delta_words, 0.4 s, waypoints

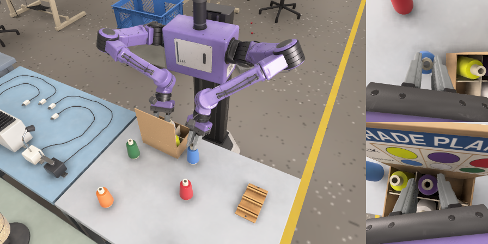R -145 881 823, -14 85 -52, -97 0 25, 38. L -8 886 718, -29 90 -33, -76 0 65, 21. Base. Camera 1007, -4 72 69, 100 5 0

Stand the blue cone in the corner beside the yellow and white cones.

R left 36 up 51 away 46 tipaway 1 ccw 10 open 14 L up 82 away 33 tipaway 0 close 21 B500500500
